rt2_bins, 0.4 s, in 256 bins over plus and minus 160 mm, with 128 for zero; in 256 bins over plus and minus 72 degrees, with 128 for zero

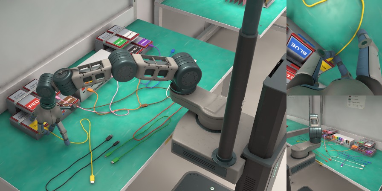R 615 392 47, 17 0 -98, -3 100 -1, 0, tips 0 -9 157, 97 0 156, 0 10 158, -97 0 157. Base. Camera -368 1107 1201, 44 -63 -64, -82 -58 0

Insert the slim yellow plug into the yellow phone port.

0 129 128 128 128 128 128 255 128 128 128 128 128 128 128 128 128 128 128 128 128 128 128
